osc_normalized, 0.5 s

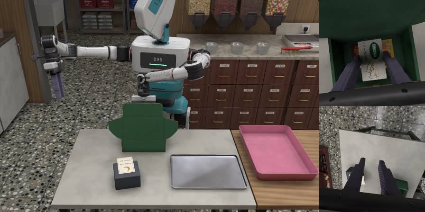R 545 -406 365, 24 18 -95, -95 -13 -27, 32. L 372 -36 127, 36 7 -93, 18 -98 0, 57. Base. Camera 1755 297 1072, -85 -15 -50, -18 98 1

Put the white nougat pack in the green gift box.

[0.000, 0.000, 0.000, 0.000, 0.000, 0.000, 0.49, 0.018, 0.005, -0.186, 0.000, 0.000, 0.000, 0.14, 0.000, 0.000, 0.000]
